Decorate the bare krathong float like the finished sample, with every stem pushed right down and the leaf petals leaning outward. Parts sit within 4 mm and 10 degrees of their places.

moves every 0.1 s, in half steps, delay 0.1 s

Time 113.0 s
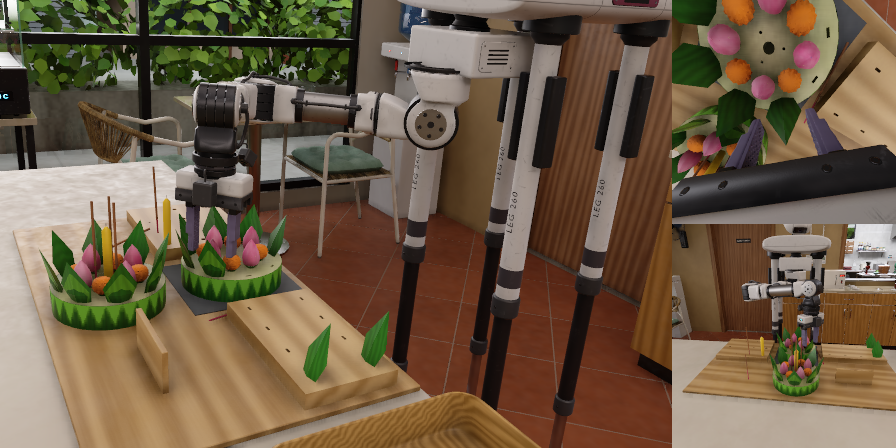C520 R457603497497600496596502472055e463560589

R537460451502554500503
R543478441500576500500
R543490443500592502500
R540496448502600500500e508492434
R539498451502600500500e509494440
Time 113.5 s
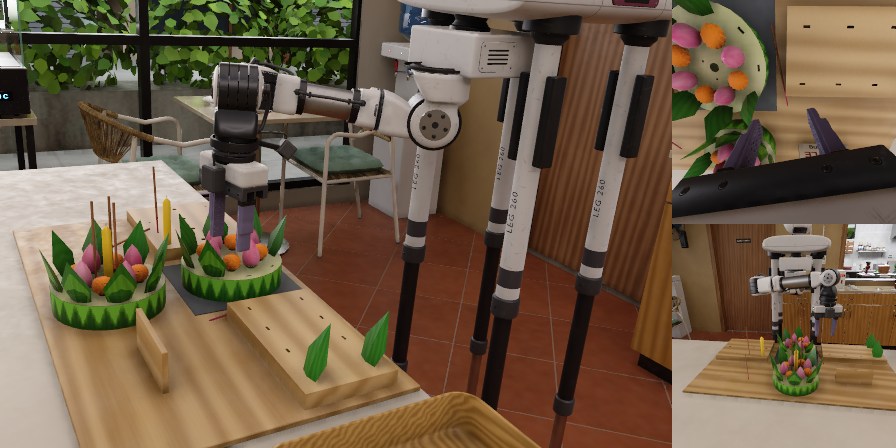C520 R467595484495600500561502421058e464552575

R534502454500602500500
R533502459498602500500
R531502461498602500500
R531500461500602500500
R531502461500602500500
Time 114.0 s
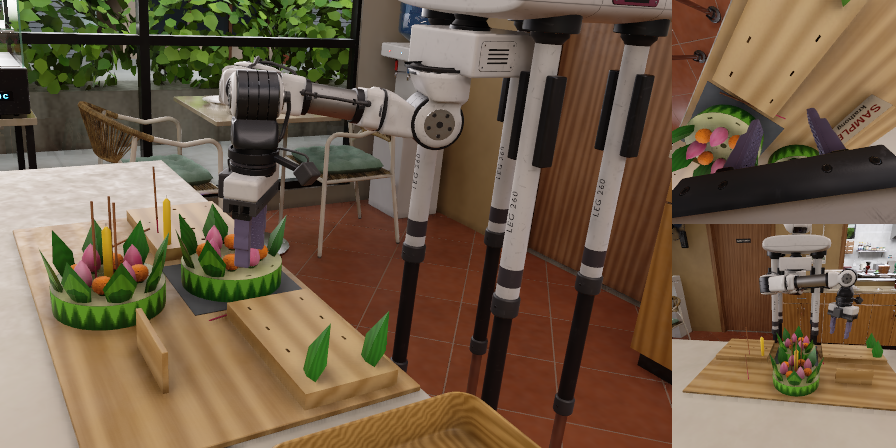C520 R476596472498600502471502404058e466549561

R531502461498602500500
R531500459498600500500
R531502459498600500500
R531502459499602502500
R531500459499602502500
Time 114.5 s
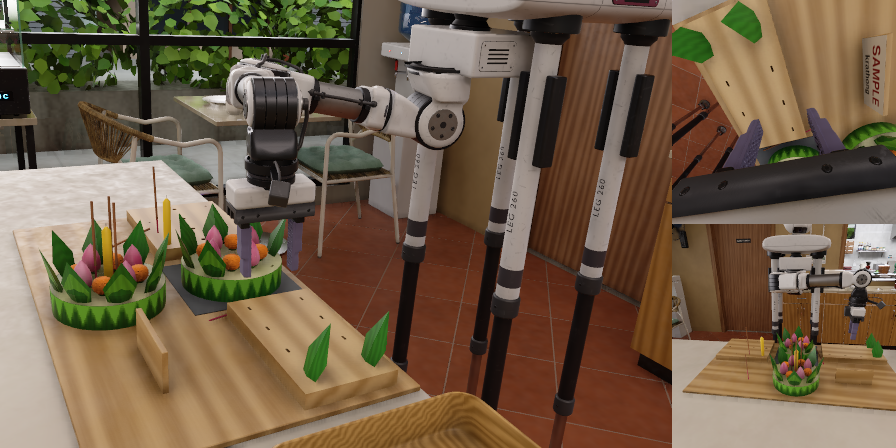C520 R484596461501600502406501467058e470547550

R534500456499602502500e521498455
R536504454499602502500e523498455
R538508449500600502500
R541508444500598502500
R543518441499586502500
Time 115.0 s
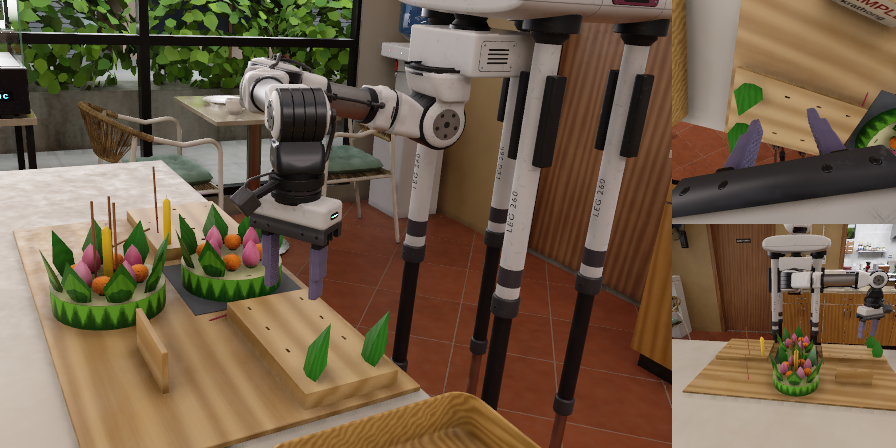C520 R493597448501600501418500557058e476545538

R541530444499570502500
R531536459500546502500
R517534479500522502500
R506522492498508500500
hold
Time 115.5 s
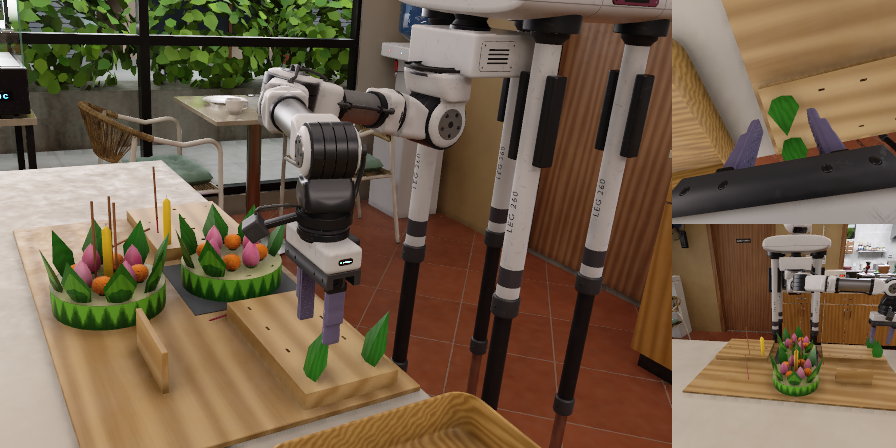C520 R501605437500600501452499588058e484547526

R500502500
hold
hold
R500514502500498500500
R503530503500496500500
R502540501
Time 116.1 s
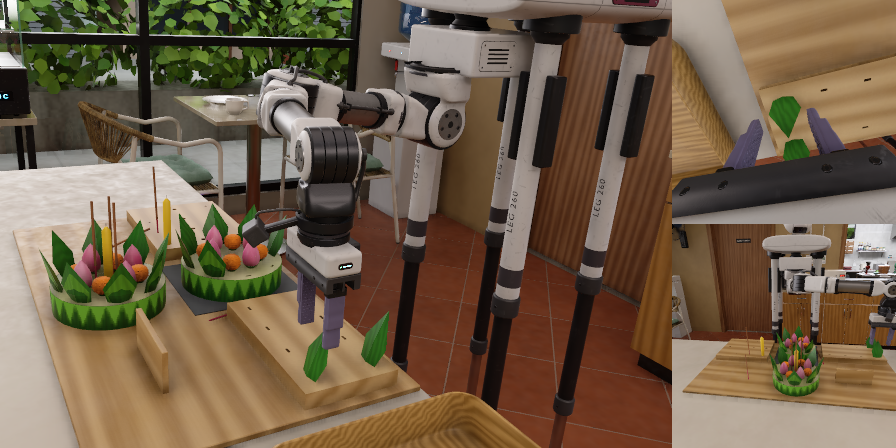C520 R501606437500600500452500588058e484548526

R502540500
R502532500
R500522500
R500514500
R500506500500500500460
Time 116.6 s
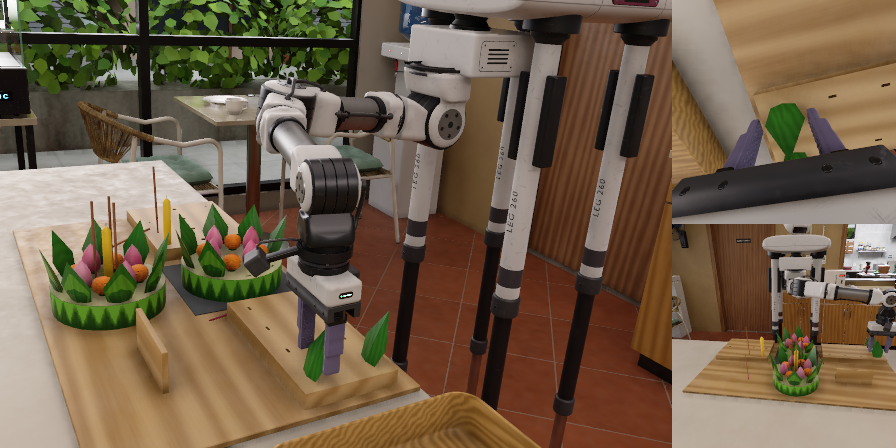C520 R502615437500600500451500587058e484552526

R500502500500500500460
R500500500500500500460
hold
R500500500500500500490
R500500500500500500490
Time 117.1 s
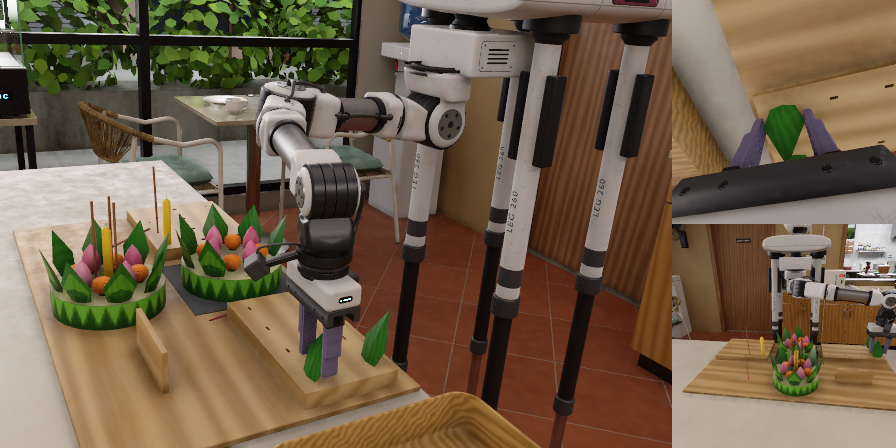C520 R502616437500600500451500587048e483553526

R500498500500500500490
R500484500500500500490
R500466500
R497442505
R495422512500504500500
R489416538500512500500
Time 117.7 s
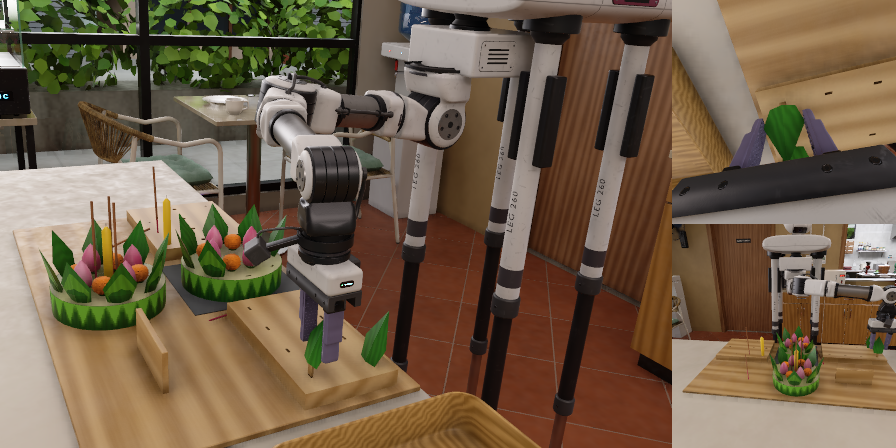C520 R502609438500600500451500587048e484549526

R483426569502520500500
R471452594502530500500
R467480612502536500500
R467500620501542498500e448490612
R467508620501546498500
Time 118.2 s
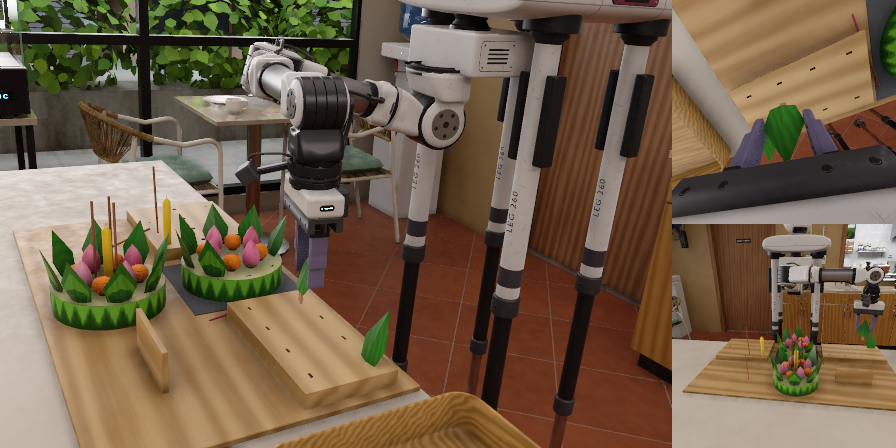C520 R496594457500600500470500596048e475538545

R467512620501546498500
R467512620502544500500
R467514620502542500500
R467514622501538498500
R469518613500530498500
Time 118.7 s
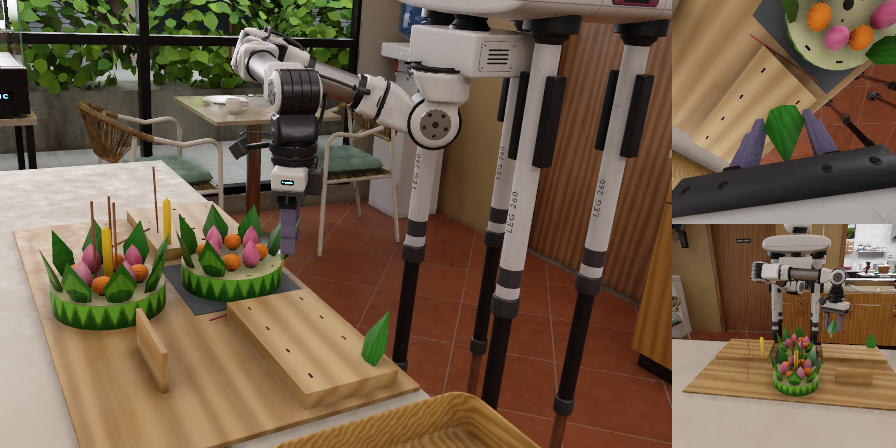C520 R488596489500600500511500599048e467536577

R473524602500520500500e505514608
R481530571502510500500
R489532536
R497522511
R501508504500500500500
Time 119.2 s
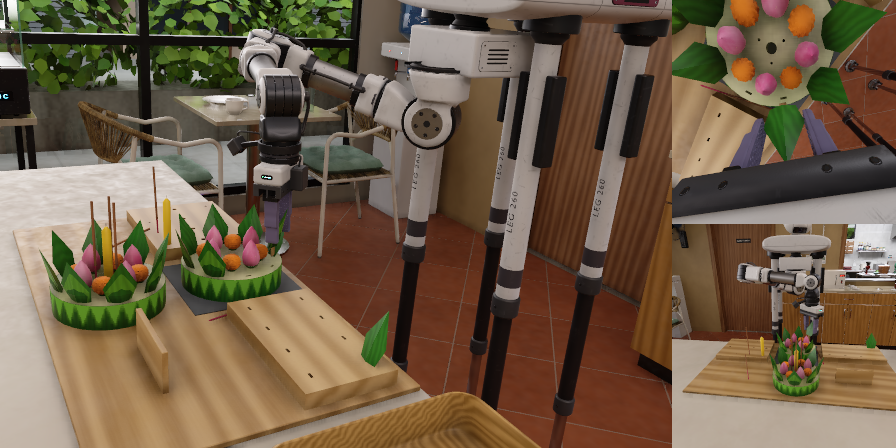C520 R482603512501600500527500596048e468539601

hold
R498500500
hold
R500504498
R500508498498500500500
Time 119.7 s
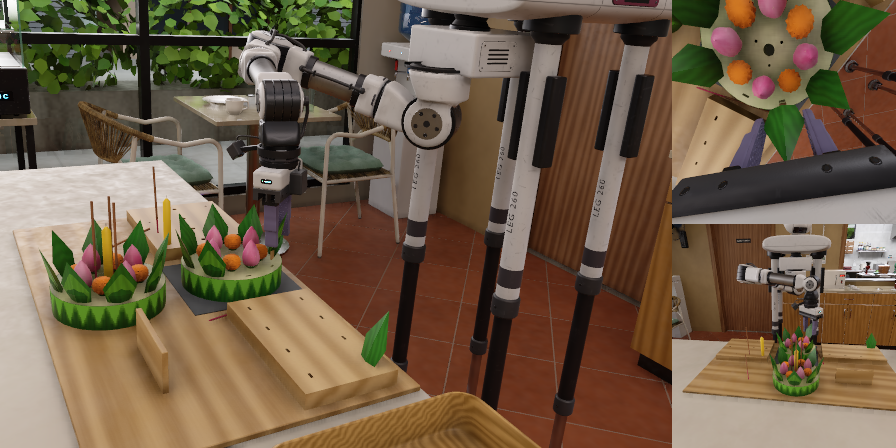C520 R482604512501600500527500596048e468539602

R500512500496498499500
R500512500
R500510500
R500510500
R500512500
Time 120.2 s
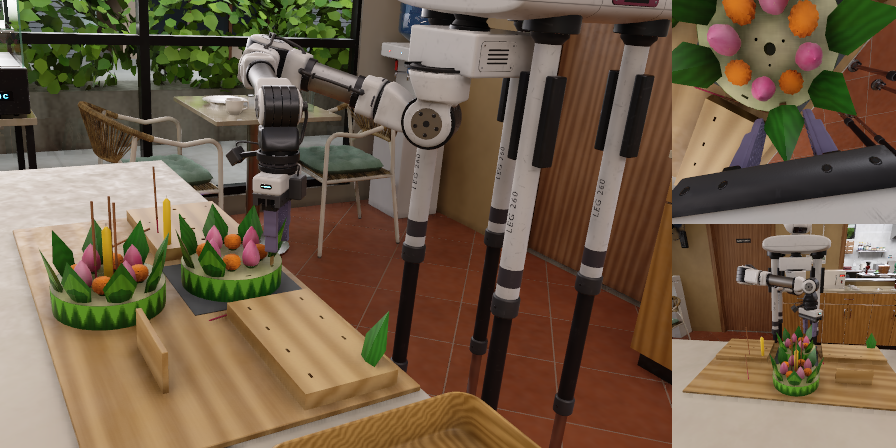C520 R482607512502600498526502597048e468541602

R500512500
R500512500
R500512500
R500512500
R500512500
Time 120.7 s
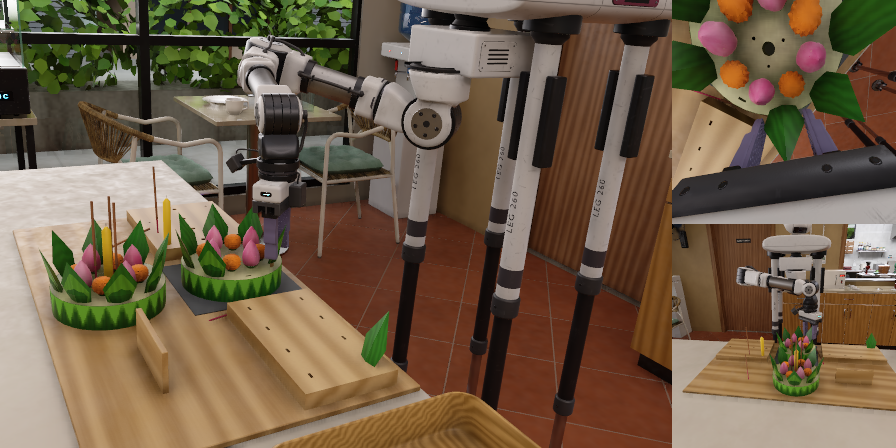C520 R482610512502600498526502597048e468542602

R502510500
R502506500
R500502500
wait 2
R500500500500500500510
R500500500500500500507
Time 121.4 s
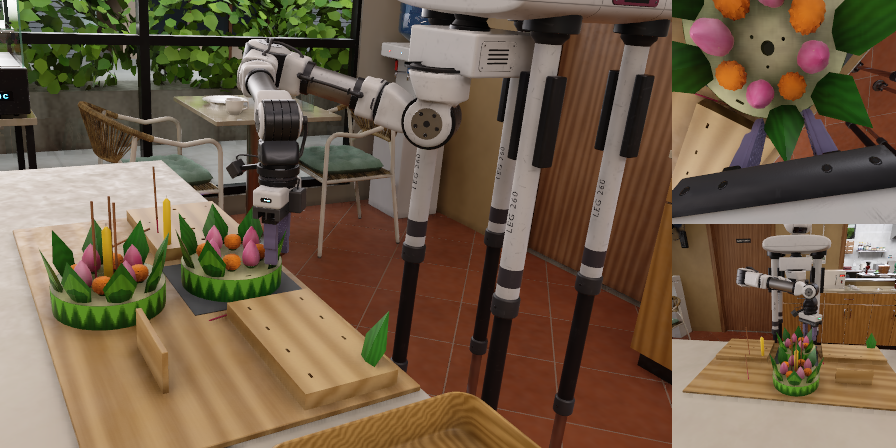C520 R482612512502600498526502597048e467543602

hold
hold
hold
hold
R500492500
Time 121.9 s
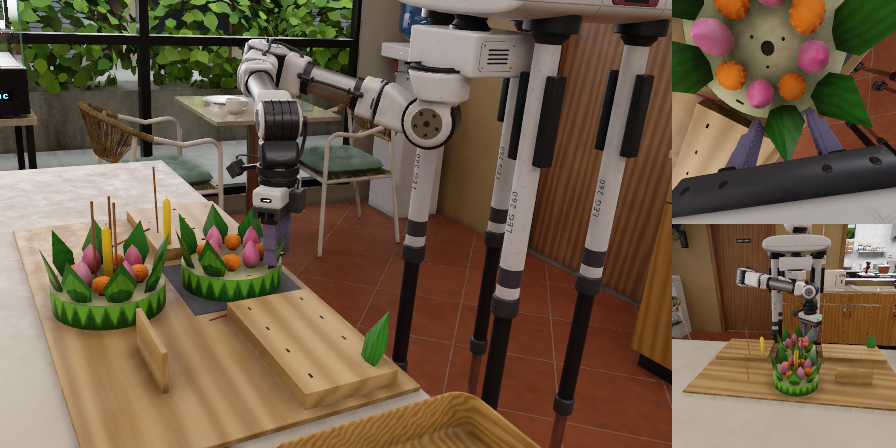C520 R482612512502600498526502597055e467543602

R500474500
R501456498
R504440493
R514436474500496502500
R534446442500488502500
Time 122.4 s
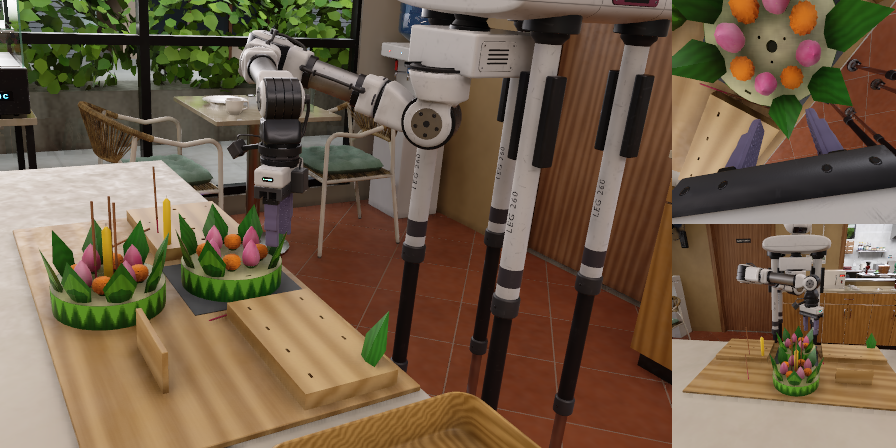C520 R483601511501600498526502597055e468539602

R555462416502478500503
R563478401502470500500
R564490397500462500500e503504375
R565496399500458500500e509512376
R565496399500456502500e520510377
